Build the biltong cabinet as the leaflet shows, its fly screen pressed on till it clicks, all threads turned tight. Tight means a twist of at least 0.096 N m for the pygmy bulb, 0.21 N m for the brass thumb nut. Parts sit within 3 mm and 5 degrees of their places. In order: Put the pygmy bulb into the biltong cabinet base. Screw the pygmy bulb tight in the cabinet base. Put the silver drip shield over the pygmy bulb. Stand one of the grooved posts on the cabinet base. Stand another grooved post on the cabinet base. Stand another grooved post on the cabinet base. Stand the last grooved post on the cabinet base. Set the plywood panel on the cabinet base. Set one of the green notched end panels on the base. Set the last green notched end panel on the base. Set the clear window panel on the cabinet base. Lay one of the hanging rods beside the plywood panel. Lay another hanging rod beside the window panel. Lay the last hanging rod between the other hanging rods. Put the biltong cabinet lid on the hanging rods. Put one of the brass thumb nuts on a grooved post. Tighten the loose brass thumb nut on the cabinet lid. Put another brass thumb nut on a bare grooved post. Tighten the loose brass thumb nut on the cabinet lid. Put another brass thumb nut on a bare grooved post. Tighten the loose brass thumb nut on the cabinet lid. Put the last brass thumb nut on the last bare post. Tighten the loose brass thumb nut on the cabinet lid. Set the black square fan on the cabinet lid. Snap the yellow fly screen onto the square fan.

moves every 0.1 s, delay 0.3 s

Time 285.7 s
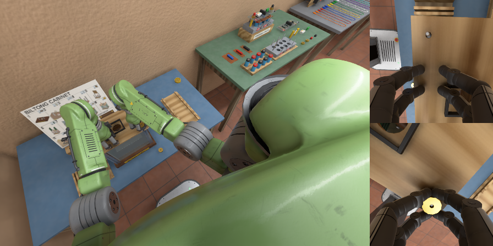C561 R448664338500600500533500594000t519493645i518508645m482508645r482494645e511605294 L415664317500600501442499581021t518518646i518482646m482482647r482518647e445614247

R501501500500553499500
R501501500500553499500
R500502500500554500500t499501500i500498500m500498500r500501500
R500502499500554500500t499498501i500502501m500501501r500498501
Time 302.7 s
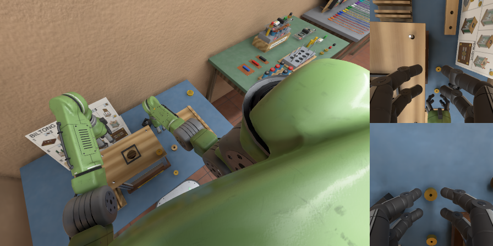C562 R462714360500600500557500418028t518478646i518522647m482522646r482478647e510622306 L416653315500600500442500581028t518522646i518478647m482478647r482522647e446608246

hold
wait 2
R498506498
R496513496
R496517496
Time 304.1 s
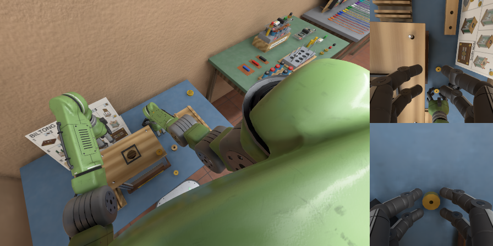C562 R460726359500600500557500418024t518480646i518520647m482521646r482480647e504622311 L416653315500600500442500581028t518522646i518478647m482478647r482522647e446608246

Rt500504500i500495500m500496500r500505500
Rt500504500i500496500m500496500r500504500
R501500499t500504500i500497500m500496500
Rt500501500i500499500m500499500r500501500
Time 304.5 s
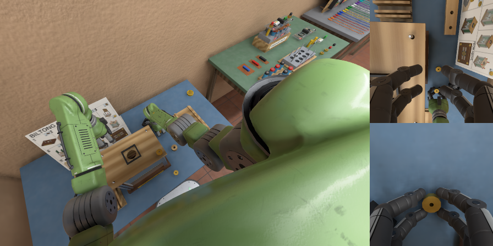C562 R459727359500600500557500418013t518485646i518514647m482516646r482486647e504622311 L416653315500600500442500581028t518522646i518478647m482478647r482522647e446608246

Rt500503499i500493498m500495499r500507498
R500499499t500506498i500489496m500491497r500511496
hold
R500497499t500505498m500493497 L501500498t500498500i500503500m500503500r500497500
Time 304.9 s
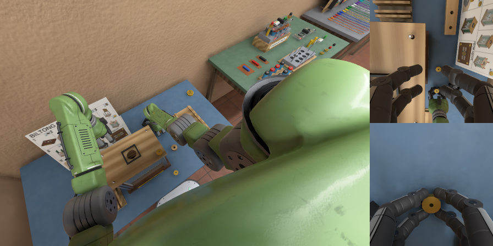C562 R460727359500600500557500418006t518489646i518511647m482512646r482489647e504622311 L416653315500600500442500581028t518522646i518478647m482478647r482522647e446608246

R501490499r500507497 L505502494t500497499i500506498m500506498r500494498
R501483499500499500500i500494497m500496498r500506497 L509505488t500484494i500523491m500524490r500477491
R502480499500498500500t500503499i500495498m500497499r500505498 L514508483t500497500i500501500m500502500r500498500
R503478499500494500500 L516510481t500490497i500514495m500515495r500486495
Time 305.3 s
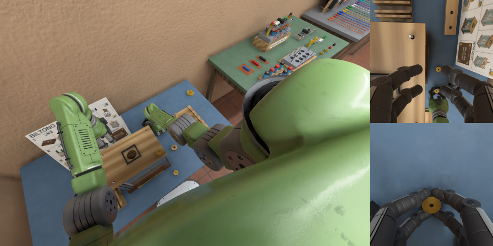C562 R459727359500600500557500418000t518492646i518508646m482508645r482493646e504622311 L416654315500600500442500581027t518522646i518479647m482478647r482522647e446608246

R506473498500485500500m500496499 L513508484t500506503i500490504m500490504r500510504
R508467498500477500500 L508505490i500492503m500491503r500508503
R508465498500473500500t500502499i500496498m500497499r500504498e510490491
R509465499500472500500i500497499m500498500r500503499 L501501498
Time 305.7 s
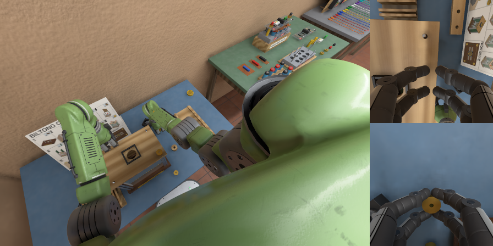C562 R460720359500600500560500420000t519492646i518508646m482509645r482493646e507623308 L421657309500600500442500581007t518513644i518490643m482491644r482510643e449611239

R510464498499472499500t500501500i500498499m500499500r500502499
R511464496499472499500r500501499
R510463495500472500500t499500500i500498499m500500499
R511466494500474500500
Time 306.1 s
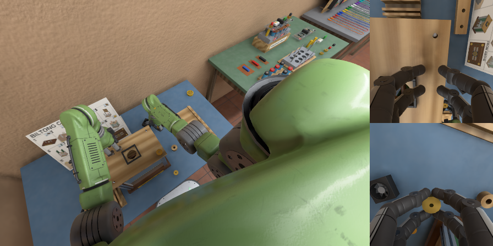C562 R463706358499600501585501448000t519492646i518508646m482509646r482492646e513621303 L422659307500600500442500581019t518518646i518483646m482482646r482517646e450613237

R510468493500476499500i500499500r500501500
R510470492499476499500t500501500i500497499m500499500r500502500
R509471491499476499500t500504499i500494498m500495499r500506498
R508470489500475500500t500504498i500493497m500494498
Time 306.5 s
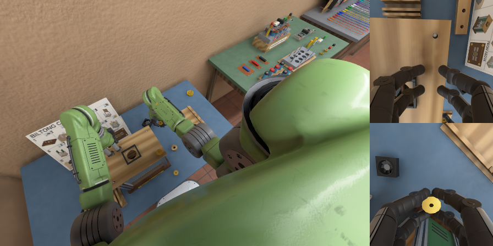C562 R467691357499600501599501485002t518491646i518509646m482509646r482492646e518616298 L422659307500600500442500581020t518518646i518482646m482482646r482518646e450613237

R506467483500472500500t500503499i500495498m500496499r500505498
R503464477499469499500t500502499i500497498m500498499r500503498e508494487
R500466475499469499500t500501500i500498499m500499500r500502499e505499488
R496472474499472499500r500501499e504500490
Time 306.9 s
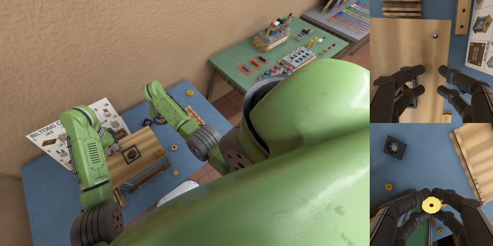C562 R471678353500600501598500521000t518492646i518508646m482508646r482492646e522612294 L422659307500600500442500581020t518518646i518482646m482482646r482518646e450613237

R493478476500476500500t499500500i500499500m500500499r500501500e502501492
R493483478499479500500m500501500
R492487478499480499500r500501500
R491488477499480499500
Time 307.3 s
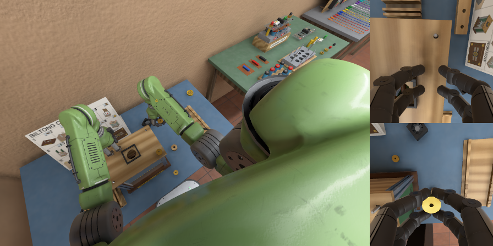C562 R471663343500600500580500560001t519492646i518509646m482509646r482492646e525609288 L422658307500600500442500581020t518518646i518482646m482482646r482518646e450612237

R491492477500482500500
R492494479500484500500i500499499
R494495484500488500500
R496497489499491500500
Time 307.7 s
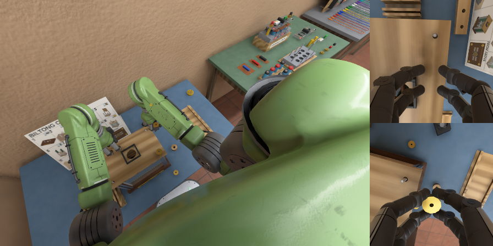C562 R468657334500600500558500582002t518491646i518509647m482510646r482492646e526606285 L422657307500600500442500581020t518518646i518482646m482482646r482518646e450612237

Ri500499500
hold
hold
hold
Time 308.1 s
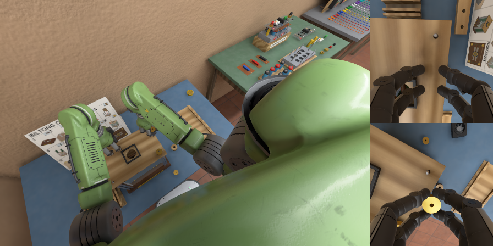C562 R465655327500600500541500591002t518491646i518509646m482510646r482492646e526606283 L422657307500600500442500581020t518518646i518482646m482482646r482518646e450612237

hold
hold
R500499499 L501499499
L501498499
hold
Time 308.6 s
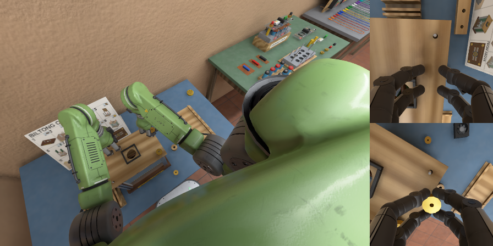C562 R465655327500600500540500591002t518491646i518509647m482510646r482492646e526606283 L422657307500600500442500581020t518518646i518482646m482482646r482518646e450612237

hold
hold
R495500501e494506504 L501500499e500499501
R487501504e494505504 L501501499e500501500
R481501507 L500503499
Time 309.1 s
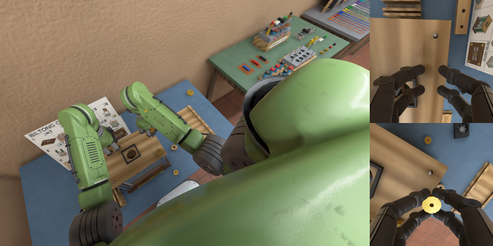C562 R465655327500600500540500591002t518491646i518509647m482510646r482492646e526606283 L422657307500600500442500581020t518518646i518482646m482482646r482518646e450612237

R479501508 L500504499
R483502506 L500506499
R489503503 L501506499
R496504501 L501506498
